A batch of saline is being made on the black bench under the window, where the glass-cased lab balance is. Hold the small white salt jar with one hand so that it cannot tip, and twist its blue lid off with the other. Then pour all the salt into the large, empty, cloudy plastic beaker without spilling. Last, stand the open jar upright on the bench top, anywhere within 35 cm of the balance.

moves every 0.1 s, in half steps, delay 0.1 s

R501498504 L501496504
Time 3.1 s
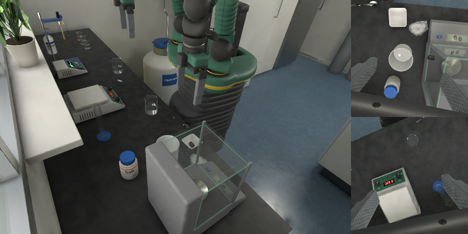C540 R451584491500600500543500410110e496528553 L515602404500600500543500410110e548523474

B499505500
B498517500
R504496499 B495532500
B493545500
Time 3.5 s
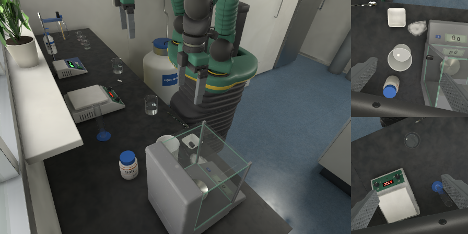C540 R454584486501600499543499410110e500528547 L518601399501600499543499410110e552523468

B492552500
B492554500
B493550500
B494540500
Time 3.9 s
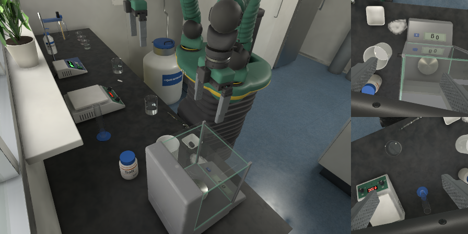C540 R469584463499600501543501410110e513529527 L533603377500600501543501410110e564524448

B496525501
L489488525 B498510501
hold
hold
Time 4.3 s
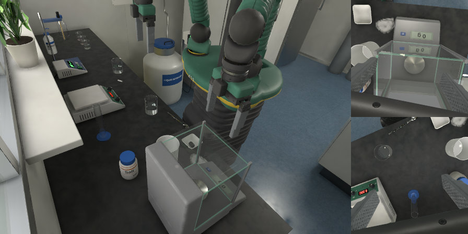C540 R472584458500600501543501410110e517528524 L536603372500600501543501410110e569523445

hold
hold
hold
hold
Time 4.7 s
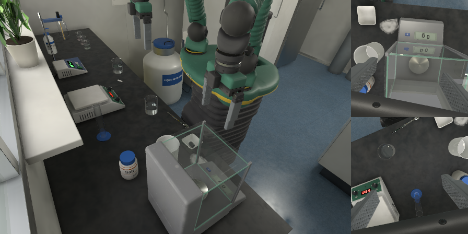C540 R471584461500600500543500410110e517528523 L535602374500600500543500410110e568523444

hold
hold
hold
hold
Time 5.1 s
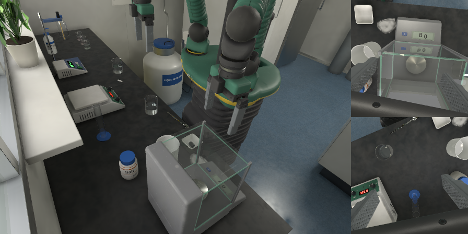C540 R472584459500600500543500410110e517528522 L536603372500600501543501410110e569523443

R499514496496510493500 L482496510498512501500 B500500500
R499530480493520485500 L464498509497528500496
R495546465489530478500 L445502509499540498500
R491556461487536475496 L431502513500550500497
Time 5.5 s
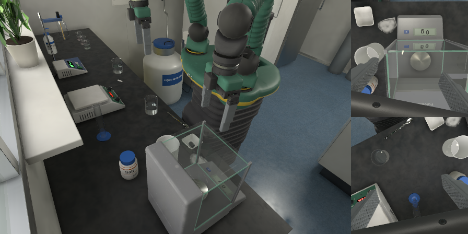C540 R471591454511599494528491404109e513531520 L527603374501600500523500403103e567524442

R490566456483542470500 L416502520500560500500
R492572452480548467500 L404500525500570500496
R490572451481550464500 L395502527500578500500
R488572448481550464497 L388504528500582500497
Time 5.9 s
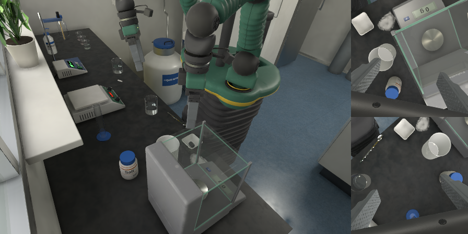C540 R469605445527594478496478402106e505536516 L510604378501600500478500402099e560527437

R487574446481552464500 L386512529498582501500
R487574446481552464500 L390522527498582501496
R487572446479552465500 L395538524501584502500
R484570446479552465497 L403552523501584502496
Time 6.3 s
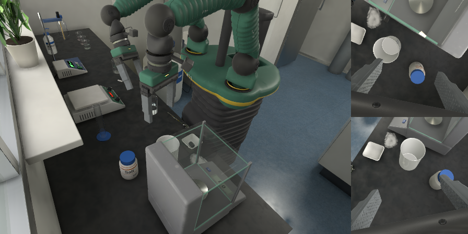C540 R466621433538580454455473415103e496542514 L486609383501600500427501432092e548534430

R482570447479552465500 L414570522498582501500
R481570446481552464500 L424582518498582501497
R481572446481552464500 L439594514500584503500
R482572447479552465497 L452600511500582503497
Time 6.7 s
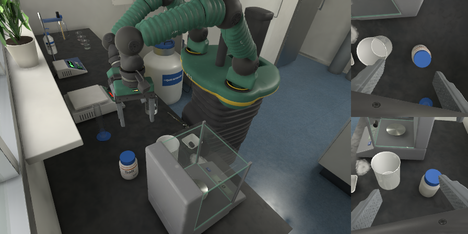C540 R462636421535563431422480441100e487551513 L470626386501600500401501486085e537544424

R482570450479550465500 L464600509498578501500
R483566452480548467500e458564490 L471594509498572501500
R486562455484542472500 L478584508498564501500
R490560456488536476497 L482570507500554503496
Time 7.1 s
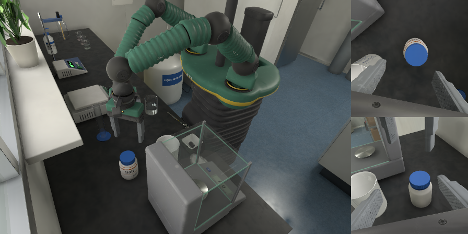C540 R458651410522546414404495472097e479563511 L463646388501600500408501538082e531554419

R497558459493522488500 L485554504500542503500
R505554462 L488538505498532501500
R506532476 L495520504500518500500
R504510492
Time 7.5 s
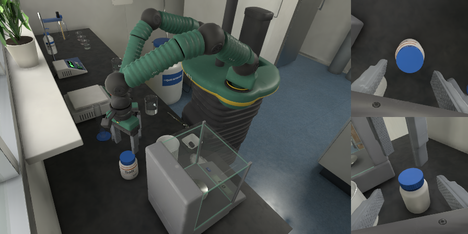C540 R457662402517542411402500482094e476575507 L460656388501600500420501559078e528560417

L503496503
hold
hold
hold
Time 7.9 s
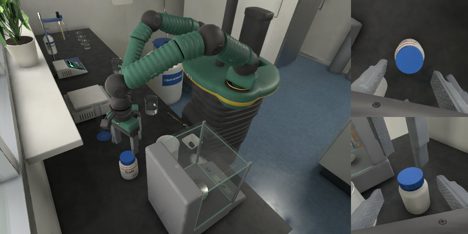C540 R457662402516542411402500482094e476575507 L460656388500600500420500559078e528560416

hold
R501494504 L501494504
L504492505
R504494505
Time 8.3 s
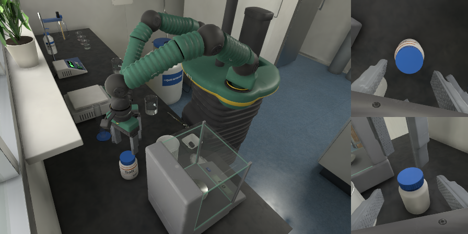C540 R457662402516542411402500482094e476574507 L460655388500600500420500559078e528559417

hold
L501498504
hold
R502510496 L500504503500506500500
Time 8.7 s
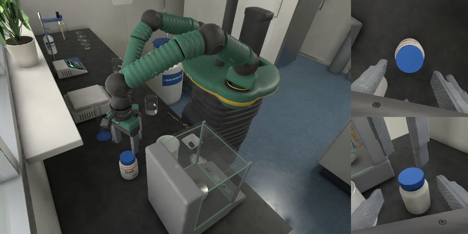C540 R458662402516542411402500482094e476574507 L460655388500600500419500559078e528559417

R505536481 L501514502498516501500
R508562465 L502528499498524501500
R508574457 L502538499500532500500
R509574451 L499542498500534500500
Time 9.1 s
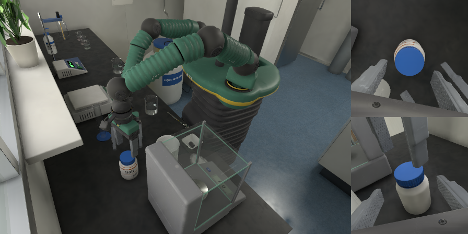C540 R459673396517542411402500481094e476587502 L460661388500600500430500572078e528562415

R509566445 L500538500500532500500
R511552447 L501534502500524500500
R510534455 L503530503500514500500
R506518469500502500460 L503524503
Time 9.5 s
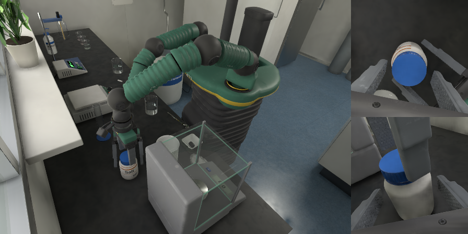C540 R461685384517542411402500481094e481604495 L460669387500600500444500583078e527567413

R504504486500502500460 L503512503498502501500
R502498499498502501460
R501494504498500501460
R501494504500500500490
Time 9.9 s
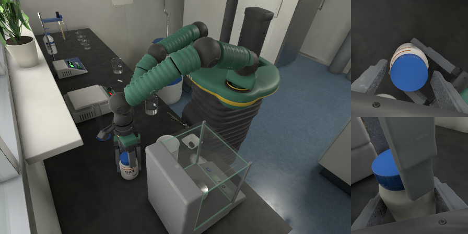C540 R461686382517542411402500482071e483607494 L460671387500600500445500583078e526568413

R501494504500500500490
R503494503500500500490
hold
L501496504500500500460
L501496504500500500460
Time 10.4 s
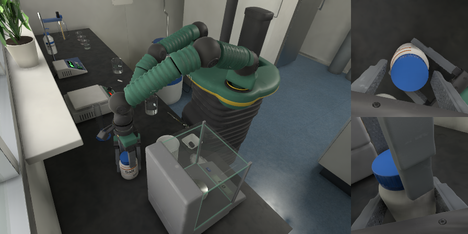C540 R461686382517543411402500482071e483607494 L460671387500600500445500583078e526568413

L501496504500500500460
L503496503500500500460
L503496503500500500490
L503496503500500500490
L501496504500500500490
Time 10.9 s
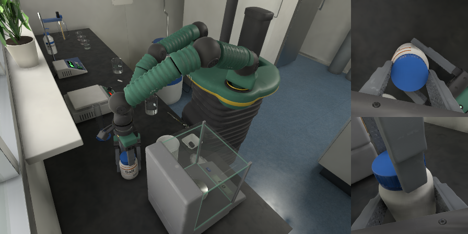C540 R461686382517542411402500482071e483607494 L460671387500600500445500583058e526568412

hold
hold
hold
R503496503 L503496503
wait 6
R502494506
hold
hold
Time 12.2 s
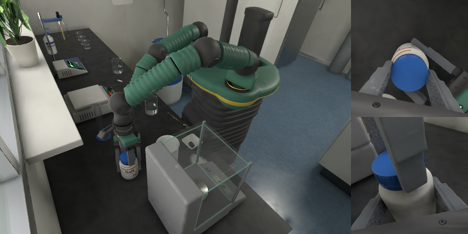C540 R461686382517543411402500482071e483607494 L460671387500600500445500583058e526568413

R503496503
hold
L501496502500494500500
L500496503500480500500
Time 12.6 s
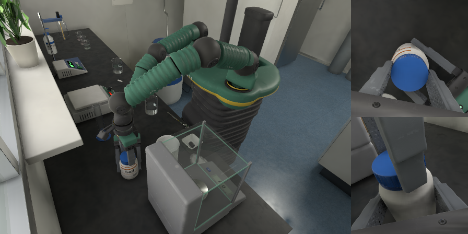C540 R461686382517543411402500481071e483607494 L460671387500600500445500583058e526568413

L500496503500462500500
L501496502498442501500
L500496500498420501500
L500496503498398501500
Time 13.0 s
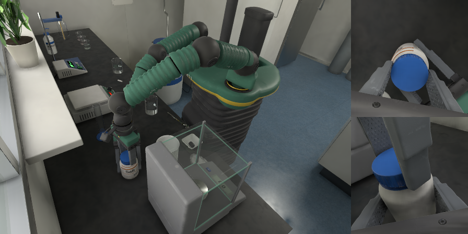C540 R461686382519543411402500480071e483607494 L460671387500600500423500564058e525567414

L500494503498386501500
L500494503499384498500
L500494503500384500500
L501496502498384501500
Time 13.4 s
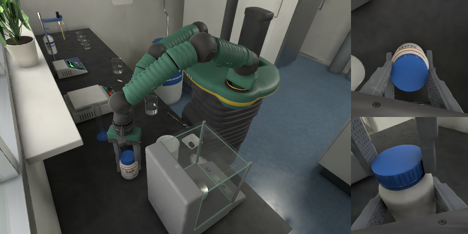C540 R461686382517543411402500482071e483607494 L460671387500600500401500489058e522566418

L501496502498384501500
L503494503500384500500
L503494503500384500500
L503494503498384501500
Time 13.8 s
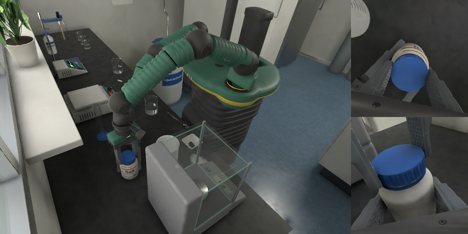C540 R461686382517542411402500481071e483607494 L460671387500600500442500419058e520565423

L500496503498384501500
L500496503500384500500
L501496502500384500500
L503494503498384501500
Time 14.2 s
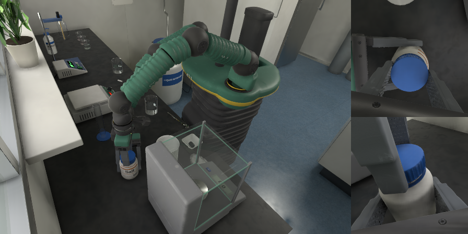C540 R461686382517542411402500481071e483607494 L460671387500600500522500402058e517565427

L503494503498384501500
L503494503499384498500
L503496503500384500500
L503496503498384501500
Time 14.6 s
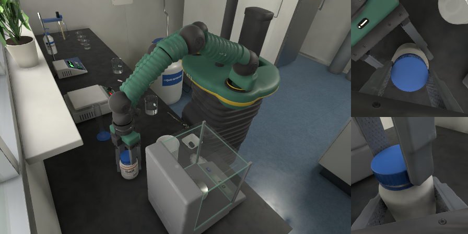C540 R461686382517542411402500481071e483607494 L460671387500600500587500451058e515566431

L503496503497384500500
L501494504499384498500
L501494504500384500500
L501494502498384501500
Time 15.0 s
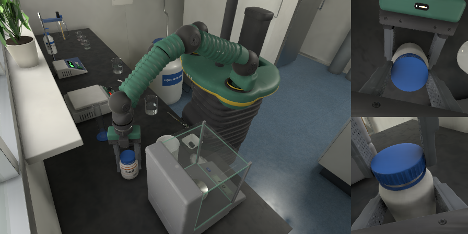C540 R461686382517542411402500481071e482607494 L460671387500600500595500532058e512567436

L503496503498384501500
L503496503500384500500
L500494503500384500500
L500494503499384498500
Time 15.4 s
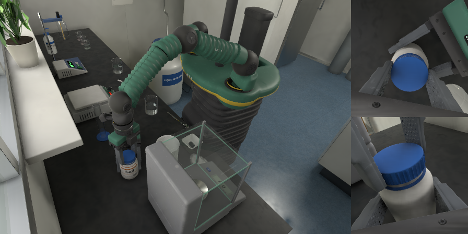C540 R461686382517543411402500481071e483607494 L460670387500600500530500595058e510569439

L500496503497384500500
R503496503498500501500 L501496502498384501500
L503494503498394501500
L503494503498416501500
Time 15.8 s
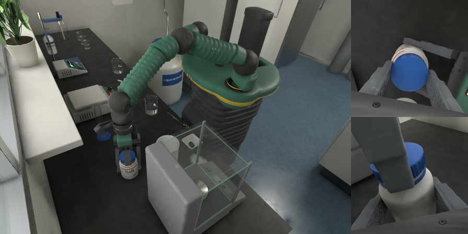C540 R461686382517542411402500481071e483607494 L460670387500600500459500591058e508571443

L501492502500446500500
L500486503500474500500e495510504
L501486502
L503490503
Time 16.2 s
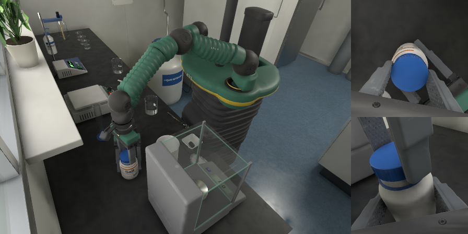C540 R461686382517542411402500481071e483607494 L460669387500600500431500572059e507572444

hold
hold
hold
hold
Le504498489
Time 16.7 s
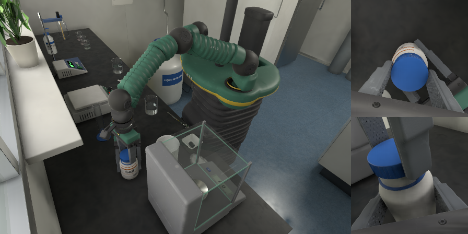C540 R461686382517542411402500481071e483607494 L460669387500600500431500572059e507572444

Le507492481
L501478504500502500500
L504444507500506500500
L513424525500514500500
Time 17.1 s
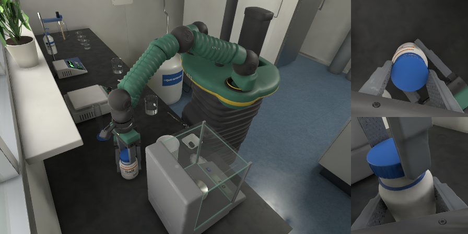C540 R461686382517542411402500481071e483607494 L460664387500600500432500574058e509567443

R502494506 L535434562500524500500
L557456593499530498500
L568478610500532497500
L570492613500534497500
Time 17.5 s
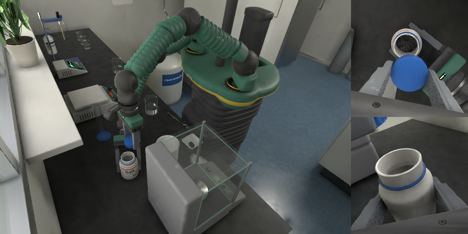C540 R461686382517542411402500481071e483607494 L468655400499600499445500584058e517550456

L570498613500534497500e560432544
L569502614500534497500e569434524
L569504614500534497500e571442511
L561524602502532499500e548464505
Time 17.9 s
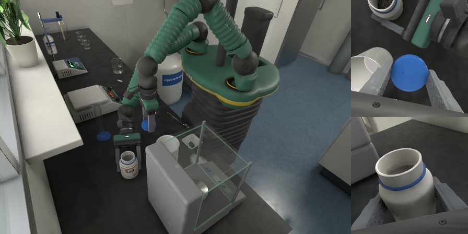C540 R461686383517542411402500481071e483607494 L484655426500600499470501595058e532536463

L548562577502528499500e502498499
L528598547502520499500e455534496
L512618521502510499500
L502618506
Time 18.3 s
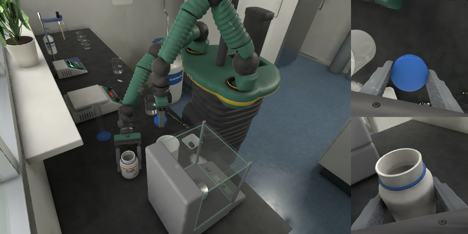C540 R461686383517542411402500482071e483607494 L490670437501600500485500599058e526540462

L500608500
L503588500500500503500
L503562500
L501536502
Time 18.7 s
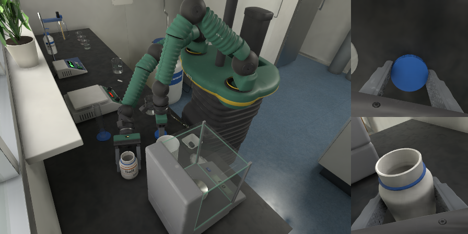C540 R461686382517542411402500481071e483607494 L491692437501600500485500599058e515553456

L500514503
hold
L501498502
hold
L501498502500500500520
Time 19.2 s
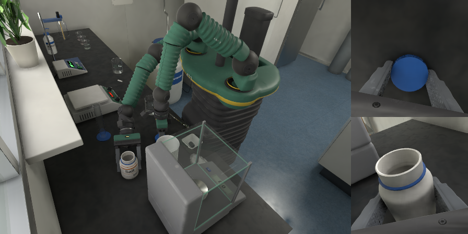C540 R461686383517542411402500481071e483607494 L490695437500600500485500599058e515554455

hold
hold
hold
L501494502
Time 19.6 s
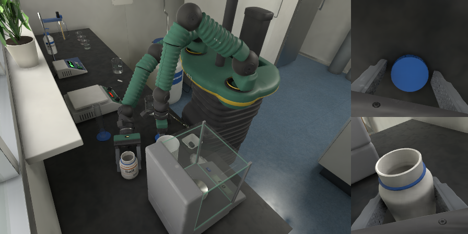C540 R461686383517542411402500481071e483607494 L490695437500600500485500599078e514554455

L501464502
R503492503 L503428503
R504466505 L503398503
R505434503498500501500 L507382502
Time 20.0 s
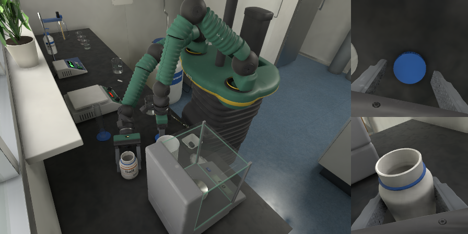C540 R461684382517542411402500482071e482605494 L490683437500600500485500599078e521545459

R505420503497494513500 L516376497499500498500
R505422503495486525500e504434499 L527378488
R508430504491478539500 L540384480
R513436500485472548500 L551388471
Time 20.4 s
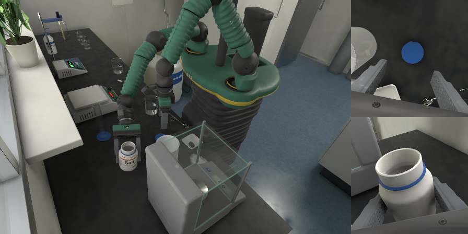C540 R462667383518541411407478471071e482590495 L496655434499600500485500599078e539531464

R520440499484468552500 L563394466
R528440500479468553500 L569398464
R537444501477468553500 L570400463
R544450500475468552500 L569402464
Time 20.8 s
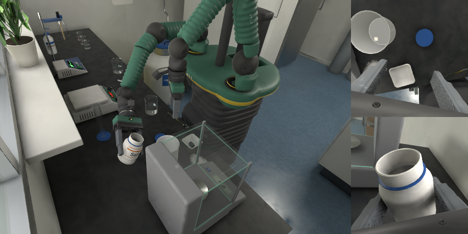C540 R468656382523536410431441458071e482582497 L510635426499600500485500599078e563522460

R553458498472468551500 L561414467
R556466498470468548500 L552428472
R553472498470470543500 L533454483
R547476500472474539500
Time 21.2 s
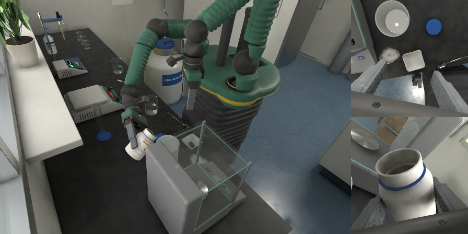C540 R478650381532528409461417461071e482581497 L518623421499600500485500599078e581521455

R540482501476478530500
R530486501481484524500e506508492
R520490502489490515500
hold
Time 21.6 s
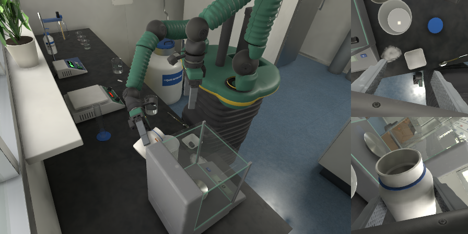C540 R484648381538522410481407469071e482582496 L518623421500600500485500599078e581521455

hold
hold
hold
hold
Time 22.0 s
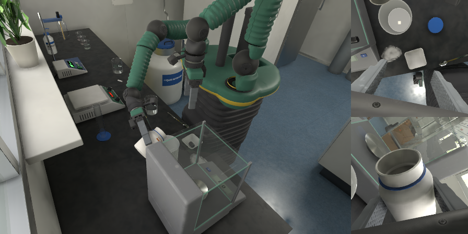C540 R485648381538522410482407469071e482582496 L518623421500600500485500599078e581521455

hold
hold
hold
hold
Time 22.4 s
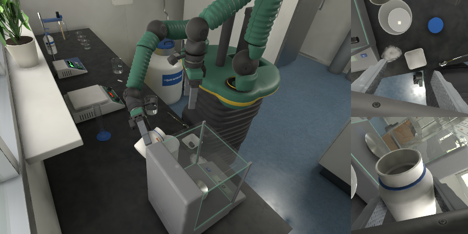C540 R485648380538522410482407469071e482582496 L518623421500600500485500599078e581521455

hold
hold
hold
hold
